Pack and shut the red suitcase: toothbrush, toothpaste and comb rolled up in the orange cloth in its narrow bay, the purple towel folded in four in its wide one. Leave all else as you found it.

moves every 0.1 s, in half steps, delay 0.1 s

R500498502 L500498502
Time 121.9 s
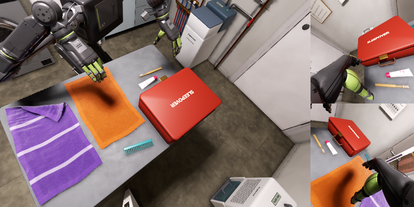C562 R458630353500600499585499447096t515488623i521606624m504606625r487607622l472604602e381628343 L537634398500600500415500552096t515512623i521394624m504394625r487393622l472396602e546602480

R500494502 L500494502
R500482504e500486500 L500482504e500484498
R500466504e502472498 L500466504e500468500
R500452502e500458500 L500454504e498456500
R500448502e496448504 L500450502e496456498
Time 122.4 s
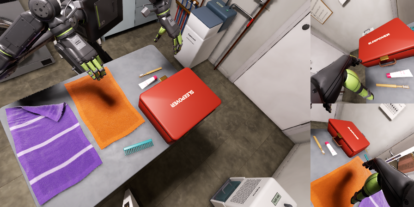C562 R458625353500600499585499447096t515488623i521606624m504606625r487607622l472604602e380624343 L537629398500600500415500552096t515512623i521394624m504394625r487393622l472396602e546599480

R500454504e496456502 L500454502e498460496
R500456504e500462500 L498456502e500460498
R500454504e502460500 L498456504e500456498
R500454502e502460498 L500454504e500456500
R500456504e502460498 L500456504e500456500
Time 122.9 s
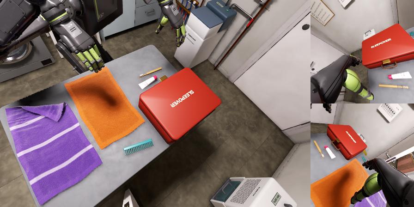C562 R458613353500600499585499447096t515488623i521606624m504606625r487607622l472604602e379611344 L537616398500600500415499552096t515512623i521394624m504394625r487393622l472396602e546587480

R500454504e502460498 L500456502e500456498
R500454504e502460498 L500454502e500456498
R500460504e506472496 L500460504e500458498
R500472504e508486494 L498472504e502468500
hold
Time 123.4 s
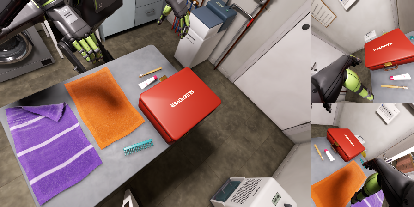C562 R458602353501600499585499447096t515488623i521606624m504606625r487607622l472604602e380600344 L537605398500600500415500552096t515512623i521394624m504394625r487393622l472396602e546576480

hold
hold
hold
hold
hold
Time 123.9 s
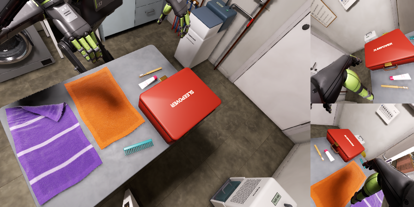C562 R458601353500600499585499447096t515488623i521606624m504606625r487607622l472604602e381599343 L537605398500600500415499552096t515512623i521394624m504394625r487393622l472396602e546574480

Lr500503501
Li501500500m501500500r500525500l501510505
Li502500500m502500500r501555484l504540505
Lr502560458l507563484
Li502500500r503540445l506553458
Lr501514460l503526456
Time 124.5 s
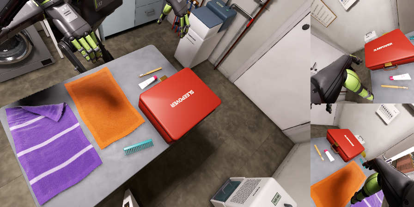C562 R458601353500600499585499447096t515488623i521606624m504606625r487607622l472604602e381599343 L537605398500600500415499552096t515512623i523395624m506394625r489454595l477448600e546574480

Lr501502483l501504471
Lr500500496
Ll500500496
Rr500498500 Lr500500499l500500498
Ri501500500m501500500r500475500l501490505
Ri502500500m502500500r501445484l504460505
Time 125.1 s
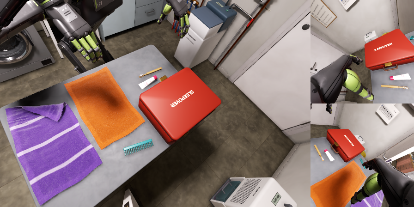C562 R458601353500600499585499447096t515488623i521606624m504606625r487606622l472604602e381599343 L537605398500600500415499552096t515512623i524395624m506394625r490460567l478461561e546574480

Rr502440459l507437484
Ri502500500r503460446l506447458
Rr501486460l503474456
Rr501498482l501496471
hold
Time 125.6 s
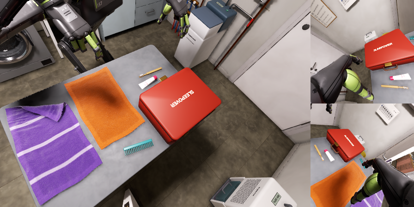C562 R458601353500600499585499447096t515488623i524605624m506606625r490540571l479538571e381599343 L537605398500600500415499552096t515512623i524395624m506394625r490460566l478461560e546574480

Rt500506501i500491501m500493500r500500498l500500495 L504500502t500494501i500509501m500507500
Rt500512501i500485501m500488500r500500499 L514508495500502500500t500488501i500515501m500512500
Rt500513501i500486501m500488500 L529520485500506500500t500488501i500514501m500512500
R500498502t500513500i500489500m500488500 L550538473500510500500t500487500i500511500m500512500
Rt500512500i500489500m500488500 L566550463498512500500t500488500i500511500m500512500
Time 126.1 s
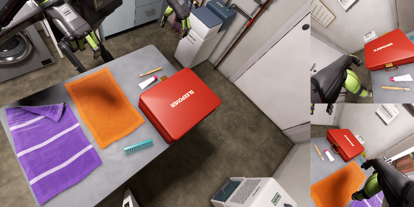C562 R458601353500600499585499447081t515498624i524592626m506596625r490540566l478539560e381599343 L540607396500600501416499554081t515502624i524408626m506404625r490460566l478461560e547576480

Rt500513500i500489500m500488500 L574556460498514500500t500488500m500512500
Rt500513500i500489500m501488500 L574556458498514500500i500502500m500503500r500500499e503536486
Rt500512500i500489500m501488500 L572556458498514498500t501477497i499509499m500510498r500500497l501499498e499532482
Rt500509500i500495500m500490500 L572554458498514498500t500494500i500504500m500504500r500500499l501500499
Rt500502500i500496500m500495500 L574556458498514500500t501483497i499511499m500512498r500499498l500499498
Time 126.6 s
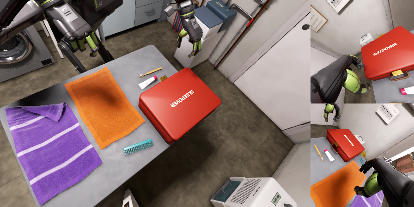C562 R458601353500600499585499447045t515517624i524576626m507578625r490540566l478539560e381599343 L559622385499600500423499564052t515485624i524419626m506417625r490460565l479461559e548586477

Rt500502500i500498500m500497500 L572556458498514500500t499510501i500496500m500498501r500500502l500500501
Ri500496499 L564560463498516498500
Rt501510498i499493498m500494498r500500498l501501498 L552558471498516498500
Rt500504499i500498499m500498499r500500499l501500500 L533544484498510498500
Rt500500501i500502500m500501500r500500501 L514528493498506498500
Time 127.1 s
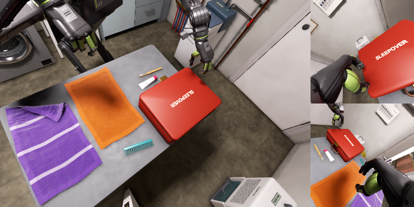C562 R458601353500600499585499447033t515522624i524569625m507571625r490540566l478539559e381599343 L577639374499600501433499574050t515485624i523420625m506420625r490460566l479461559e545596468

Rt499496501m500503501r500500501l500500501 L502514498
Ri500503501
Rt500499500
hold
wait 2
R500496506 L498494506
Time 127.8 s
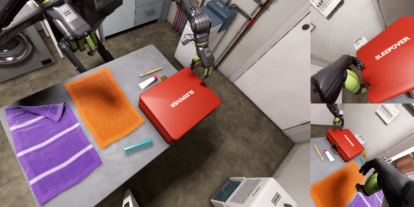C562 R458601353500600499585499447034t515522624i524572625m506571625r490540566l479539560e381599343 L579643373500600500435500576052t514486624i523419625m506420625r490460566l479461560e544599466

hold
hold
hold
hold
R500498504
R503500510504500500500 L500498504
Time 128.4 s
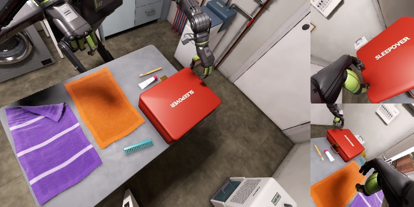C562 R458601353500600499585499447034t515522624i524572625m506571625r490540566l479539560e380599343 L579642373500600500435500576052t514486624i523419625m506420625r490460566l479461560e544599467

R509506518512500499500
R517514525520502497500
R524522535528504497500
R528524544534506500500
R529528554544508500500
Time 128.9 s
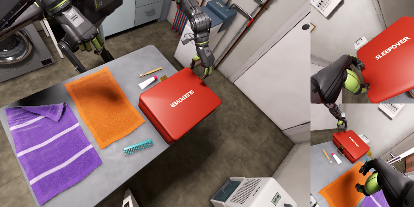C562 R462605360502599517584508446034t515522624i524572625m506571625r490540566l479539560e380598343 L579642373500600500435500576052t514486624i523419625m506420625r490460566l479461560e544599467

R531530560554512501500 L498496504
R533528566562520501500
R532524568568526506500
R531522566574532510500e504510498
R531516560579538514500
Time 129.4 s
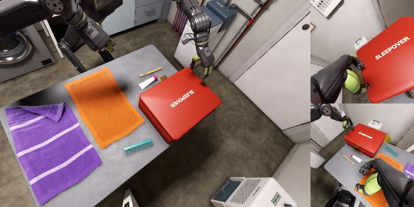C562 R471612377506576565574540446034t515522624i524572625m506571625r490540566l479539560e379594344 L579642374500600500435500576052t514486624i523419625m506420625r490460566l479461560e544599467

R533510552583546518500e487468509
R536508540585552522500e486476507
R539506526591564529500e485488509
R541510512594568533500e488496507
R536514494584564534500e490490507
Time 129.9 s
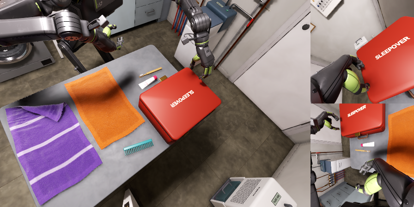C562 R481613389536515592540587470034t515522624i524572625m506571625r490540566l479539560e378593345 L579642374500600500435500576052t514486624i523419625m506420625r490460566l479461560e544599467

R531520480576560536500e490494505
R528526469572560536500e488492507
R522534463566558534500e490492507
R514538463558554531500e490496507
R508536462553548529500
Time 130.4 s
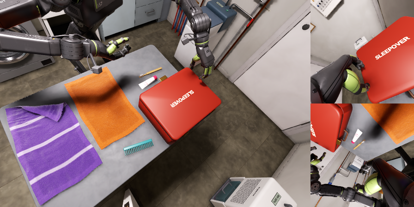C562 R491619379581480555508597523034t515522624i524572625m506571625r490540566l479539560e375591347 L579642373500600500435500576052t514486624i523419625m506420625r490460566l479461560e544599467

R504536464545540524500
R500534468535534522500
R497528478527528517500
R497518486517518511500e498502502
R498508496508508504500e500508500
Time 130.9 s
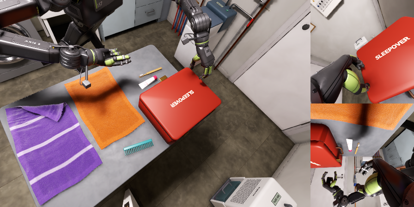C562 R492629369597485518503584554034t515522624i524572625m506571625r490540566l479539560e374590348 L579642373500600500435500576052t514486624i523419625m506420625r490460566l479461560e544599467

hold
hold
R500498502500500500500
hold
R500496502
R504492500504504500500
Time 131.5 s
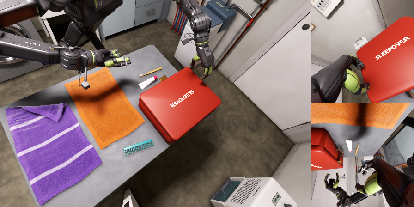C562 R492630368598485516503582556034t515522624i524572625m506571625r490540566l479539560e373590348 L579642374500600500435500576052t514486624i523419625m506420625r490460566l479461560e544599467

R512486493512512499500
R523478485522522497500
R531468476532530498500
R538462468544538498500
R542460458556544497500
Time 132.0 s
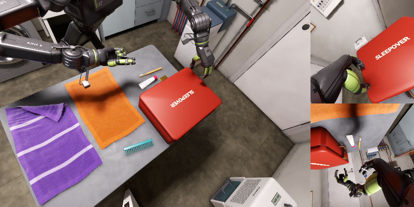C562 R498624362598483495516570570034t515522624i524572625m506571625r490540566l479539560e374592347 L579642374500600500435500576052t514486624i523419625m506420625r490460566l479461560e544599467

R544462454568550498500
R543466450578552500500
R539474452586552503500
R532484458592554505500
R528494467600554505500e545524478
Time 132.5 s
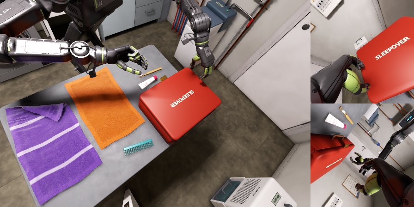C562 R508618347583506445554513583034t515522624i524572625m506571625r490540566l479539560e381599343 L579642373500600500435500576052t514486624i523419625m506420625r490460566l479461560e544599467

R523506481600552509500e547514476
R516516497597550513500
R507526514595550517500
R499528526589548521500e549502483
R492526538581546524500e553492485
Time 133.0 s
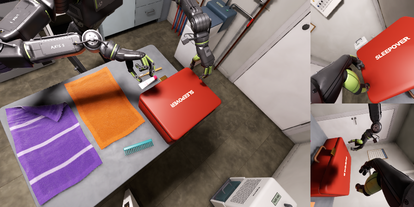C562 R511625345550569447587463534034t515522624i524572625m506571625r490540566l479539560e393604338 L579642373500600500435500576052t514486624i523419625m506420625r490460566l479461560e544599467

R484522543571544528500e551490487
R478520547561540529500e545492488
R474516547551536529500e544490492
R474510543541532526500e540490494
R474504537531528524500e534484496
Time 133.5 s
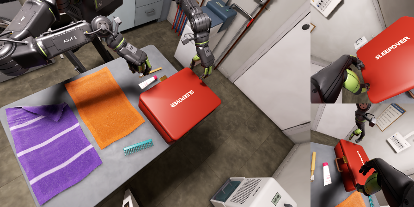C562 R505632357516598485596481480034t515522624i524572625m506571625r490540566l479539560e406602335 L579642374500600500435500576052t514486624i523419625m506420625r490460566l479461560e544599467

R474504531521522521500
R481500523513516517500
R487500515509510511500
hold
R498496504
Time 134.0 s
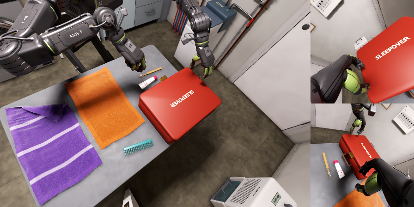C562 R499633364500600500593500463034t515522624i524572625m506571625r490540566l479539560e412599334 L579642374500600500435500576052t514486624i523419625m506420625r490460566l479461560e544598467

hold
hold
hold
B501497497
B502489489
B504477478
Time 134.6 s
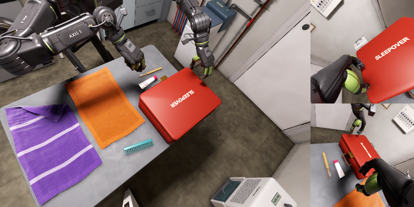C562 R499633363500600500593500463034t515522624i524572625m506571625r490540566l479539560e411599334 L578642372500600500435500576052t514486624i523419625m506420625r490460566l479461560e544598466

L494498494500500500500 B505466468
B506457460
B507450454
B508446451
R500496506500500500500 B508445449
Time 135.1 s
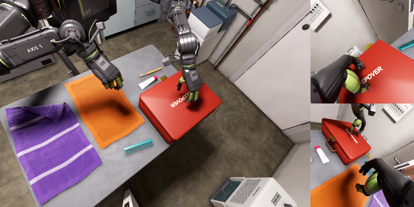C562 R475633335500600500587500450034t515522624i524572625m506571625r490540566l479539560e387599321 L555642334500600500446500584052t514486624i523419625m506420625r490460566l479461560e535598436

B507448450
L500496508 B506452454
B506457460
B505467468
B504477477
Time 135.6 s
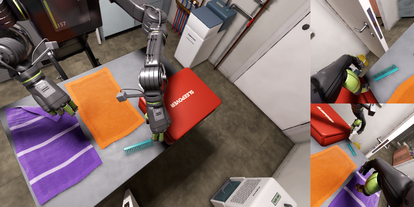C562 R440633308501600500577500436034t515522624i524572625m506571625r490540566l479539560e351599308 L519642292500600500461500592052t514486624i523419625m506420625r490460566l479461560e517598395

B502488489
hold
hold
hold
R496500500
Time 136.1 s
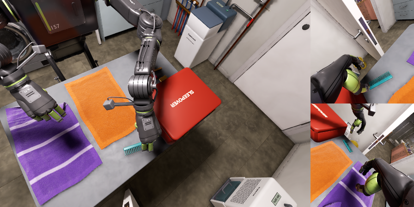C562 R435632304500600500575500434034t515522624i524572625m506571625r490540566l479539560e343599305 L513642287500600500464500593052t514486624i523419625m506420625r490460566l479461560e512598386

hold
hold
hold
hold
hold
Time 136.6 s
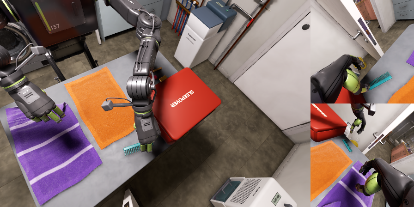C562 R434633303500600500575500434034t515522624i524572625m506571625r490540566l479539560e342599306 L512642286500600500464500593052t514486624i523419625m506420625r490460566l479461560e511598386

L500500504
L498514502
L498534502
L500562504
L502582504
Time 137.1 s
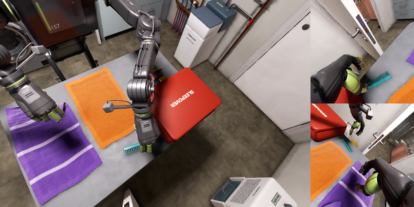C562 R434633304500600500575500434034t515522624i524572625m506571625r490540566l479539560e342599306 L512647286500600500464500593052t514486624i523419625m506420625r490460566l479461560e511600386

L502594504
L500590502
L498570502
L498546504
L500520504
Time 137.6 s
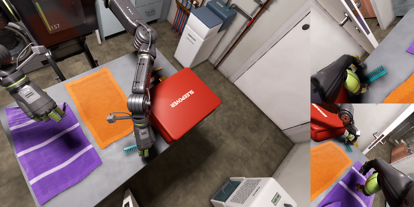C562 R434633304500600500575500434034t515522624i524572625m506571625r490540566l479539560e342599305 L512670286500600500464500593052t514486624i523419625m506420625r490460566l479461560e509613385

L500506504
Le496494494
hold
hold
hold
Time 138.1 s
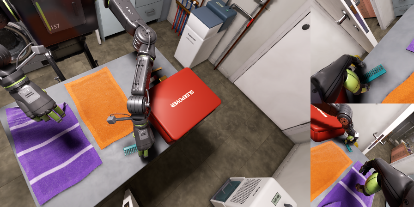C562 R434633304500600500575500434034t515522624i524572625m506571625r490540566l479539560e342599305 L512672286500600500464500593052t514486624i523419625m506420625r490460566l479461560e509613385

L500500504
L500506506
L500510508
L500510508
L500508508
L500506506
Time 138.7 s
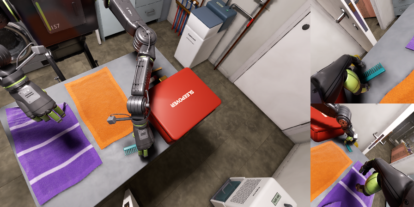C562 R434633304500600500575500434034t515522624i524572625m506571625r490540566l479539560e342599305 L512674287500600500464500593052t514486624i523419625m506420625r490460566l479461560e509614386

L500506504
L500506502
L500506502
L500504504
L500504504
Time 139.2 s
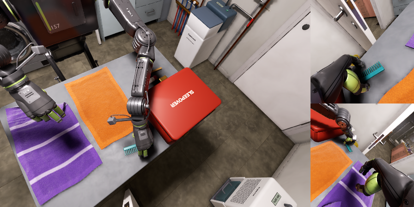C562 R434633304500600500575500434034t515522624i524572625m506571625r490540566l479539560e342599305 L512676287500600500464500593052t514486624i523419625m506420625r490460566l479461560e509616386

L500506504
L500506502
L500506502
L500506504
L500506504
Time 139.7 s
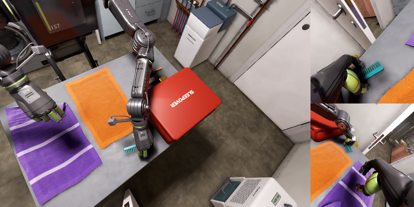C562 R434633304500600500575500434034t515522624i524572625m506571625r490540566l479539560e342599305 L512679287500600500464500593052t514486624i523419625m506420625r490460566l479461560e508617386

L500504504
L500504504
L500506504t501501500m501499500
L500498504
hold
